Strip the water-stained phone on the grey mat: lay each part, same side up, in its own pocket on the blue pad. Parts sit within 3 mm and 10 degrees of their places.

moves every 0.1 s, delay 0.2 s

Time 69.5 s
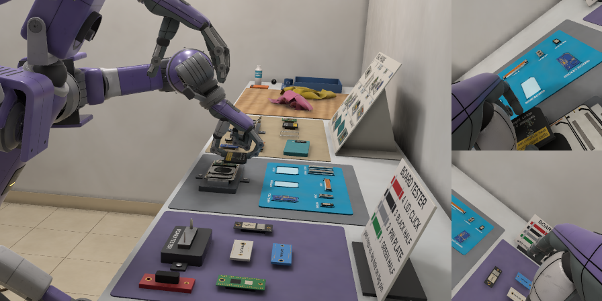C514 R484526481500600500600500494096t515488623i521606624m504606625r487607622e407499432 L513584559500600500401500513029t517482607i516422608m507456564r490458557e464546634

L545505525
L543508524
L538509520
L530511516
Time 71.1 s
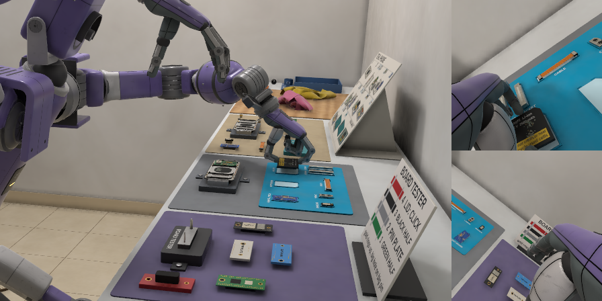C514 R484526481500600500600500494096t515488623i521606624m504606625r487607622e407499432 L542592574499600493401500514030t516483607i516422608m507455563r489457556e464553634

L500506500
L500506500
L500505500
L500504500
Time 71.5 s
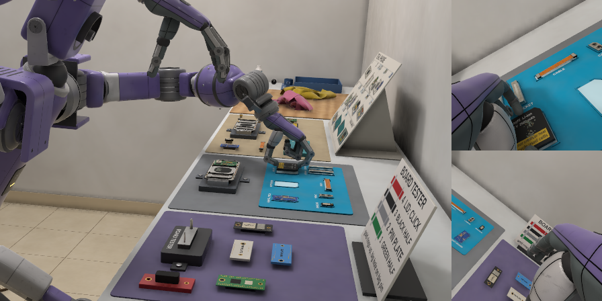C514 R484526481500600500600500494096t515488623i521606624m504606625r487607622e408499432 L542595575498599486401500515030t516483607i516422608m507455563r489457556e462554636

L500502500
L500501500
hold
hold
L500500500t500497499i500503499
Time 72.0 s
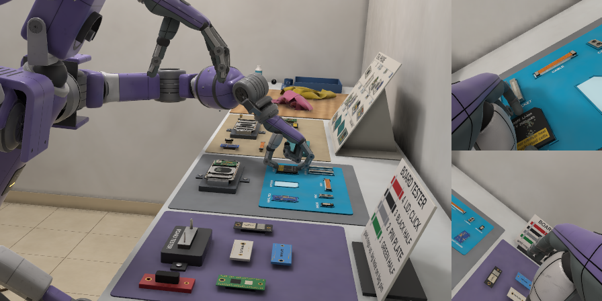C514 R484526481500600500600500494096t515488623i521606624m504606625r487607622e408499432 L542596575498599486401500515030t516483607i516422608m507455563r489457556e462555636

L500499500t499500500i500501500
L500496500t500501500i500499501
L500492500t500502500i500498502
L498486500t499504502i499497503m500500501
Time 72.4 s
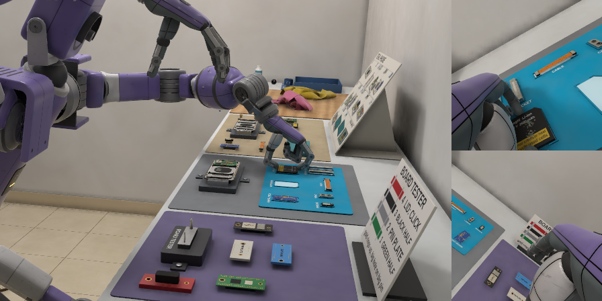C514 R484526481500600500600500494096t515488623i521606624m504606625r487607622e408499432 L542595575498599486401500515030t516483607i516422608m507455563r489457556e462554636

L493482498t499503502i499499501m500501505r500502505
L480480495502500500500m500502507r501503506
L467480492504500500500m500502508r501502507
L456484489505500500500m500500506r501500505e490487510
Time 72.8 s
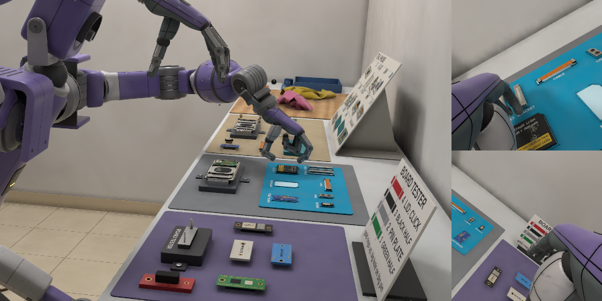C514 R484526481500600500600500494096t515488623i521606624m504606625r487607622e408499432 L538588574498599487401500515034t515487609i515420610m507456567r490459560e461552637

L450490488505499500500m500500504r500500504
L447497488506499500500
L448503488506500500500
L457510490505500500500
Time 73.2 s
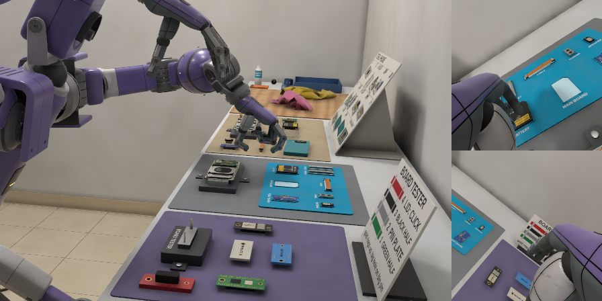C514 R484526481500600500600500494096t515488623i521606624m504606625r487607622e408499432 L518584569500600495401501514033t515487609i515420610m507457573r490460565e457548641

L468514492503500500500m500500501
L482516495502500501500e500503501
L492515498e500502500
L499510499
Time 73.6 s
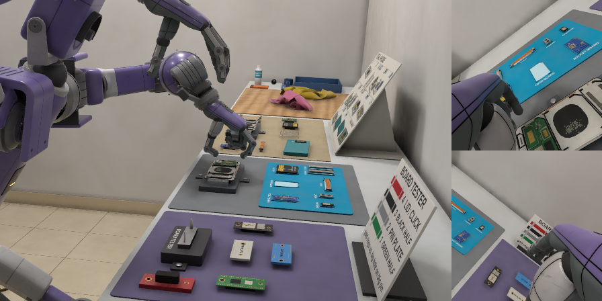C514 R484526481500600500600500494096t515488623i521606624m504606625r487607622e408499432 L504589566500600500401500513033t515487609i515420610m507457574r490460566e456549642

L500507500
hold
hold
Lt501497498i500503498
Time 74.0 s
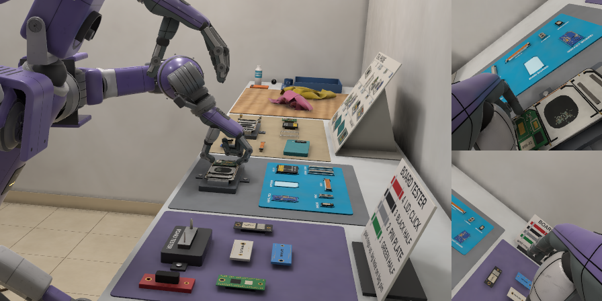C514 R484526481500600500600500494096t515488623i521606624m504606625r487607622e407499432 L503591566500600500401500513033t515487609i515420609m507457574r490460566e456549642

Lt502494498i501505498
hold
Lt501497500i500500499
Lt500498500i500502500m500500499
Lt500496499i501504499m500500497r500499498
Lr500500497
Lm500500497
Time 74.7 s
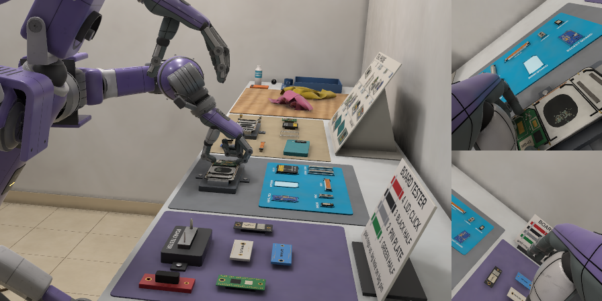C514 R484526481500600500600500494096t515488623i521606624m504606625r487607622e407499432 L503591566500600500401500514029t516483607i516422607m507457573r490460565e456550642

Lt500497500m500500497r500500497
Li500505499m500500497
Lm500500497r500499498
hold
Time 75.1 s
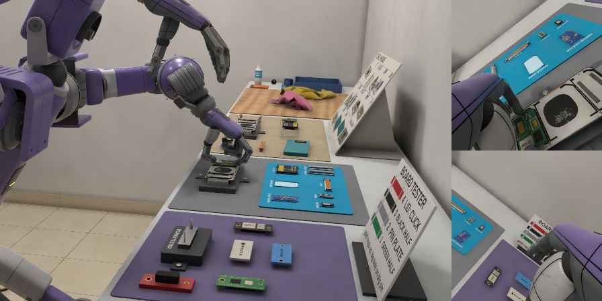C514 R484526481500600500600500494096t515488623i521606624m504606625r487607622e407499432 L503591566500600500401500513029t516483607i516422607m507457569r490460562e456550642

L501501500
L501499500
L500497500
L501493499
L503488498t500495499i501505499m500499499r500499498
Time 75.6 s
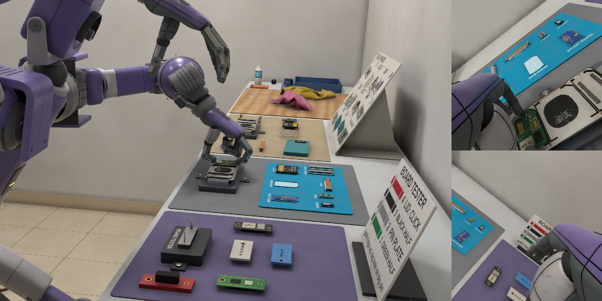C514 R484526481500600500600500494096t515488623i521606624m504606625r487607622e407499432 L503591566500600500401500513029t516483607i516423607m507457568r490459561e456549642

L509484495
L521487489t500494499i501506499m500499497r500499497
L535492483
L544498478e524498472
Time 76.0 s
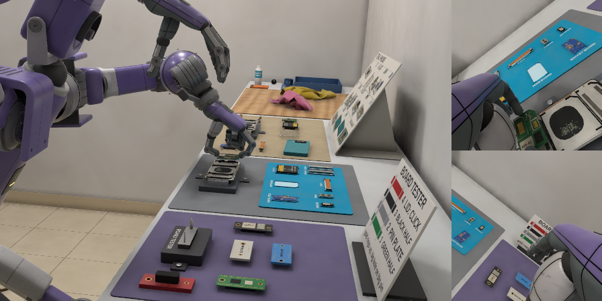C514 R484526481500600500600500494096t515488623i521606624m504606625r487607622e407499432 L508585564500600500401500513029t516483607i516423607m507456566r490458559e460547639

L548502475m500499498r500499498e525498467
L548506475e523500466
L543510478
L534513483
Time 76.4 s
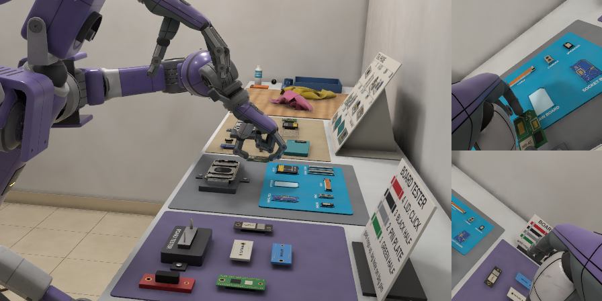C514 R484526481500600500600500494096t515488623i521606624m504606625r487607622e407499432 L527586554499600500401499514030t516483607i516423608m507455563r490457556e470547625

L525515488
L514513493
L505510497
L501506499
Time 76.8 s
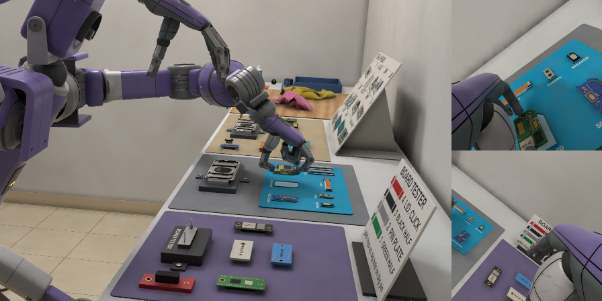C514 R484526481500600500600500494096t515488623i521606624m504606625r487607622e407499432 L538591548499600500401499514030t516483607i516423608m507455563r490457556e475550617

hold
hold
L500502501
L500505501
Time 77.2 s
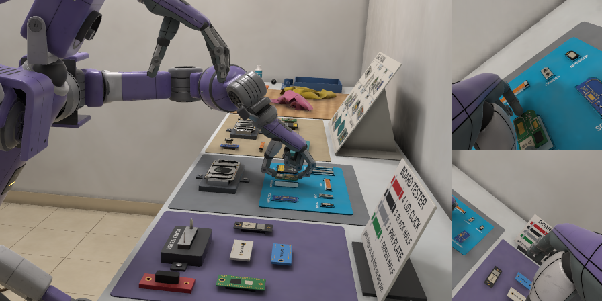C514 R484526481500600500600500494096t515488623i521606624m504606625r487607622e407499432 L538593548500600500401500514030t516483607i516423608m507455563r490457556e475550616

L500506501
L500506501
L500506501
L500505500
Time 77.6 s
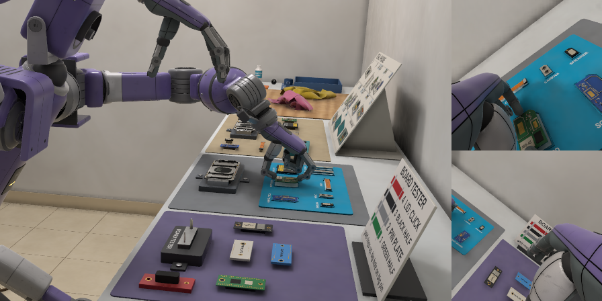C514 R484526481500600500600500494096t515488623i521606624m504606625r487607622e407499432 L538595548500600500401500514030t516483607i516423608m507455563r490457556e475552617

L500504500
L500503500
hold
hold
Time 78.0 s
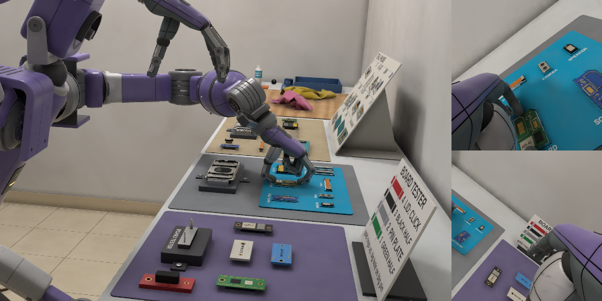C514 R484526481500600500600500494096t515488623i521606624m504606625r487607622e407499432 L538597549500600500401500514030t516483607i516423608m507455563r490457556e475553617

L500500500t500497499i500503499
L500498500t500501500i500501500
L500496500i500499500
L500493500t500502501i500498502
L500489500t499503501i499497503
L498484501t499507508i499493510m500501504r500502504
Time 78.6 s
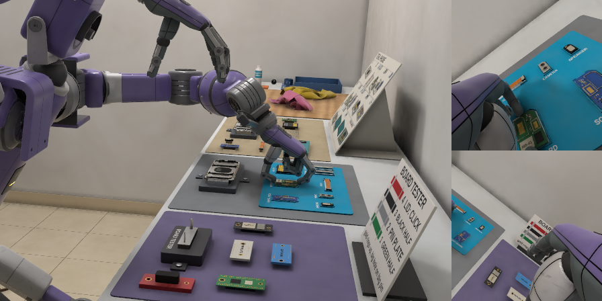C514 R484526481500600500600500494096t515488623i521606624m504606625r487607622e407499432 L538596549500600500401500514031t516484607i516422608m507455563r490457556e475552617

L494477505t499510514i499492515m500502507r500503506e497486506
L489471510t501508513i500492512m500502507r500503507e494482511
L482466517t500504508m500501507r500501506
L476466522r500500504
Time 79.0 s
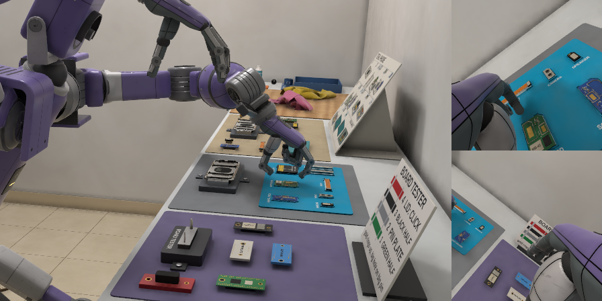C514 R484526481500600500600500494096t515488623i521606624m504606625r487607622e408499432 L537588550500600500401500514043t515493618i515413621m507456568r490459560e473547619

L472467526t500500501
L470469527t500501500
L469472528m500500501r500500501
L467473529
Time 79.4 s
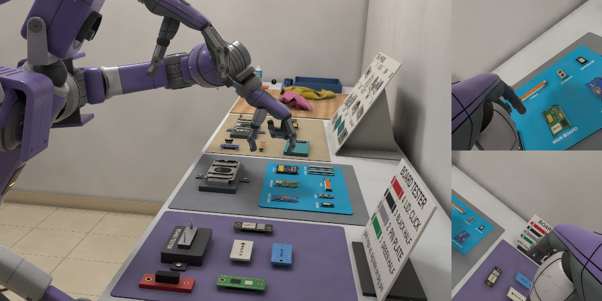C514 R484526481500600500600500494096t515488623i521606624m504606625r487607622e407499432 L526573559500600500401500513046t515495623i515411624m507457573r490460565e466542630

L467475529e474489526
L469478527
L474481524
L478485520
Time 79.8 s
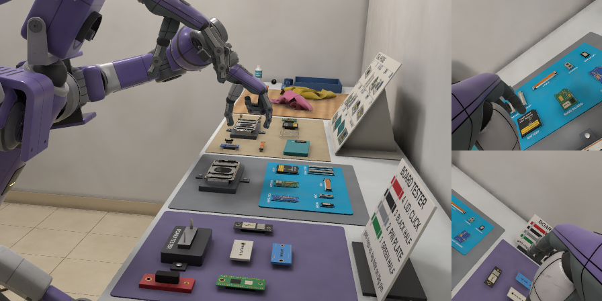C514 R484526481500600500600500494096t515488623i521606624m504606625r487607622e408499432 L512562571501600500401501513047t515496623i515411624m507457574r490460566e456538641

L484490515
L489493510
hold
L499499501500499500500
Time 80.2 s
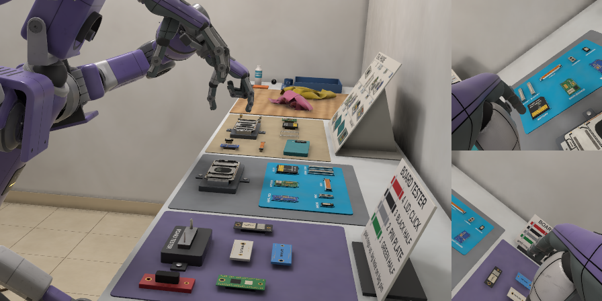C514 R484526481500600500600500494096t515488623i521606624m504606625r487607622e408499432 L504557579500600500401500514047t515496623i515411624m507457574r490460566e449537646

L500500500
L500500500500500500500
Lt500499499i500503496
L504502498t500494493i500508487
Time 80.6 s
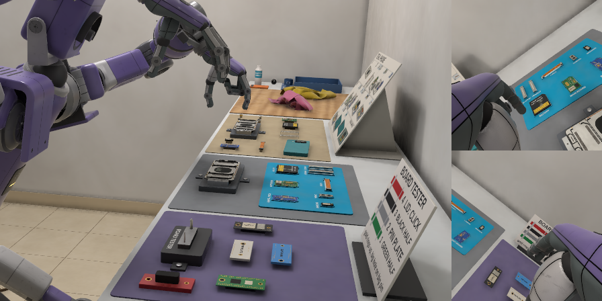C514 R484526481500600500600500494096t515488623i521606624m504606625r487607622e408499432 L503556580500600500401500513047t515496623i515411624m507457574r490460566e449537646

L509505496t501488484i501511484
L515508492i501510488
L520511489t501490490i502510495
L525514486500500499500t500491496i501510499
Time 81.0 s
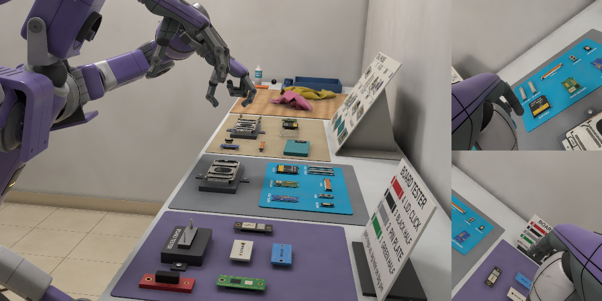C514 R484526481500600500600500494096t515488623i521606624m504606625r487607622e408499432 L507558578500600500401500513030t516485610i516423609m507457574r490460566e451538645

L531517484t501489499i501510500
L534519482t501490500i500505500e519505483
L536520481t500498500i500501499e519504481
L536520481t499503499i500502499m500500499r500500499e519504479
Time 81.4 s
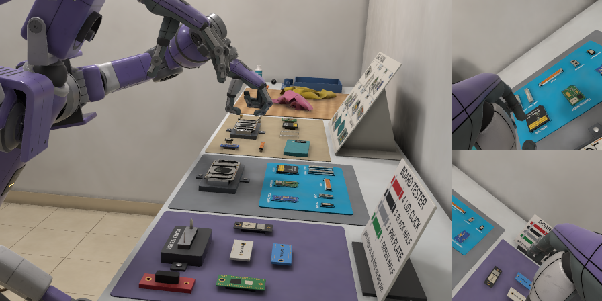C514 R484526481500600500600500494096t515488623i521606624m504606625r487607622e407499432 L519565571500600500401500513013t517474607i517434608m507457574r490460566e459540638

L537521481500500498500t499504500i500502500m500499500r500500501
L538522481t500498500r500500501
L537521481t501496500r500500501
L536521481t501495500
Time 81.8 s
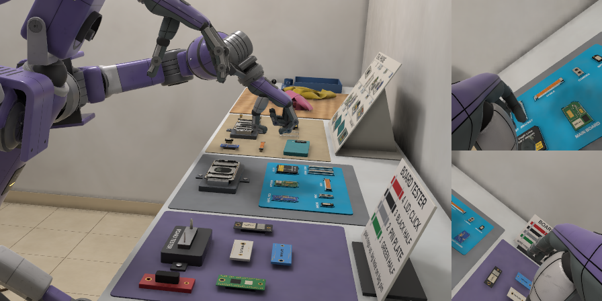C514 R484526481500600500600500494096t515488623i521606624m504606625r487607622e407499432 L535574563501600500401501513015t516475607i518435608m507456574r490460566e468543628

L536521481t500499499i500502499r500500499
L535521481499500498500t500499500i501500500
L534522482i500502499
L530519485i500499500e511506471
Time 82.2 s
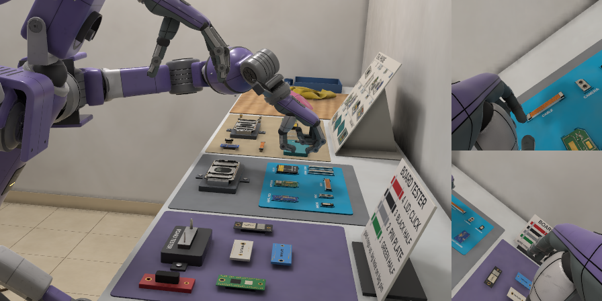C514 R484526481500600500600500494096t515488623i521606624m504606625r487607622e407499432 L550583555502600500401502513010t517471606i518436607m507456574r490460566e475547615

L524516488
L518512490500500498500
L511510494
L506507497
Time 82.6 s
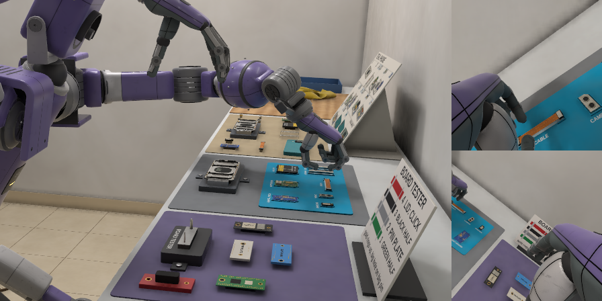C514 R484526481500600500600500494096t515488623i521606624m504606625r487607622e407498432 L561590550503600500401503513010t517471606i518435607m507456574r490460566e479550604

L503506499
L501503500
L500501500
hold
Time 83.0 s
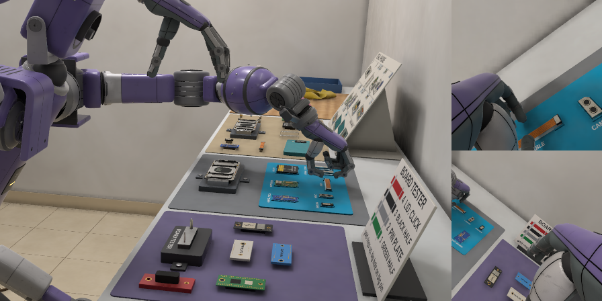C514 R484526481500600500600500494096t515488623i521606624m504606625r487607622e407498432 L562592549504600500401504513010t517471606i518435607m507456574r490460566e480551602

hold
L500503500
L500505500500501500500
L500508500
L500508500
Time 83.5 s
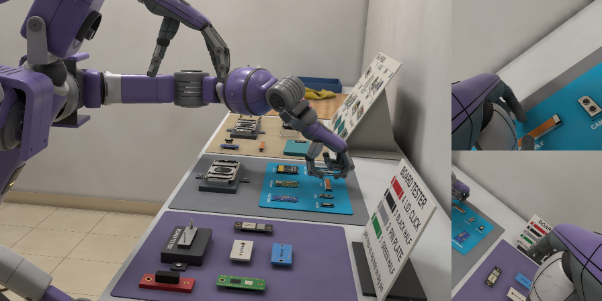C514 R484526481500600500600500494096t515488623i521606624m504606625r487607622e407498432 L562593549504600500401504514010t517471606i518435607m507456574r490460566e480552603

L500507500
L500504500
L500502500
L500501500
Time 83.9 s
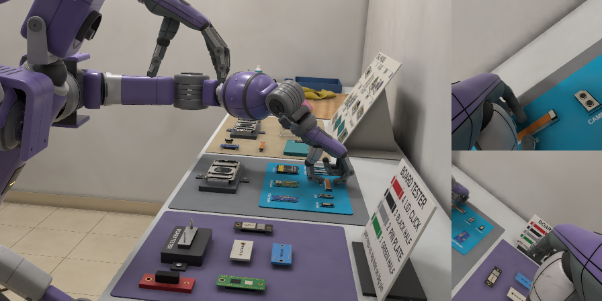C514 R484526481500600500600500494096t515488623i521606624m504606625r487607622e407499432 L562596549504600499401504514010t517471606i518435607m507456574r490460566e479553603

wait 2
Lt500497500i500502500
Lt500495500i500504500
hold
Li500504501
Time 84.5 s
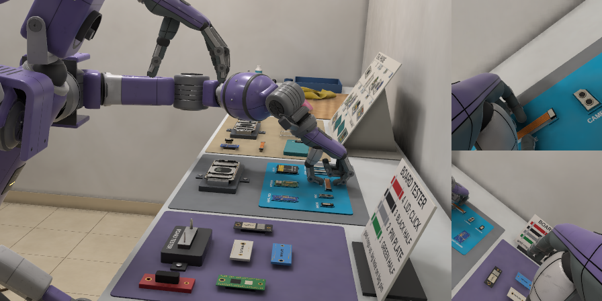C514 R484526481500600500600500494096t515488623i521606624m504606625r487607622e407498432 L562596549504600499401504514007t517469606i518437607m507456574r490460566e479553603

Li500504501
Lt501499500i501505500
Lt501498500i501506500
Lt501497500i501506500
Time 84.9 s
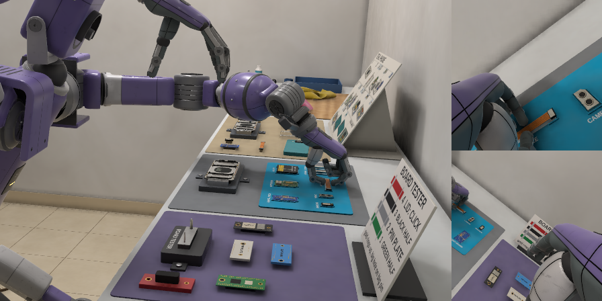C514 R484526481500600500600500494096t515488623i521606624m504606625r487607622e407498432 L562596549504600499401504514002t517466606i518442608m507456574r490460566e479553603

Lt500497500i501505500
Lt500500499i500502498
Lt500498498i500503497m500500497r500500498
Lr500500497
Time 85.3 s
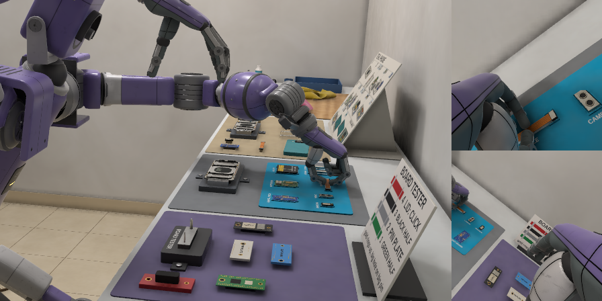C514 R484526481500600500600500494096t515488623i521606624m504606625r487607622e407498432 L562596549504600499401504514000t518464607i519446609m507456574r490460566e480553603

Lt501496499i501504498m500500497
Lm500500497r500500497
Lm500500497r500500497
hold
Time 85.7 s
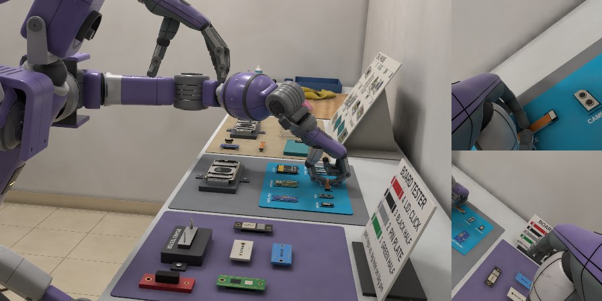C514 R484526481500600500600500494096t515488623i521606624m504606625r487607622e407498432 L562596549504600499401504514000t518464606i519445608m507456571r490460563e480553603

Lt500497499m500500497r500499498
hold
L500500500
L500499500m500500499r500499498
L500498501500499500500
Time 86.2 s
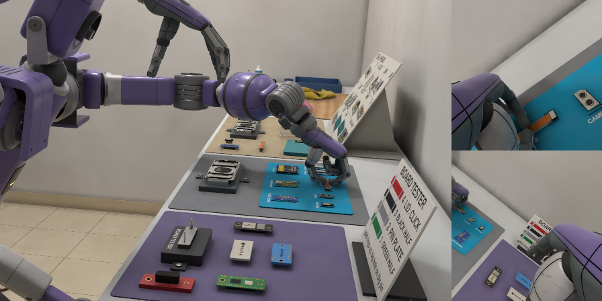C514 R484526481500600500600500494096t515488623i521606624m504606625r487607622e407498432 L562596549504600499401504514000t518464606i519445608m507456567r490459560e479553603

L500498502
L501499502500499500500
hold
hold
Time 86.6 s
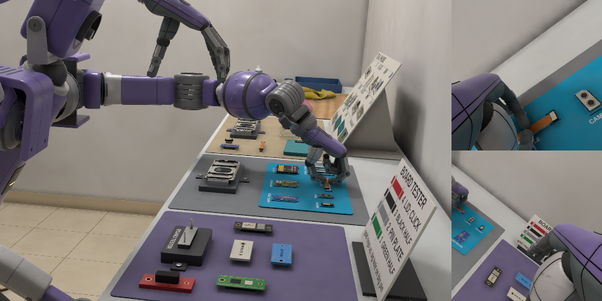C514 R484526481500600500600500494096t515488623i521606624m504606625r487607622e407498432 L562596550504600499401504513000t517464606i519446608m507456566r490458558e479553603

L500501500
L500502500
hold
hold
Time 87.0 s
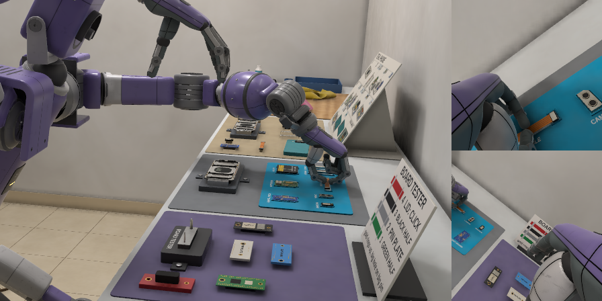C514 R484526481500600500600500494096t515488623i521606624m504606625r487607622e407498432 L563596550504600499401504513000t517464606i519446608m507456566r490458558e479553603

Lt501499501i500502501r500500501
Lt500510510i498489510m500501503r500501504
Lt498523515i496475514m499500506r500502507
Lt498531516i497469513m499500506r500502507
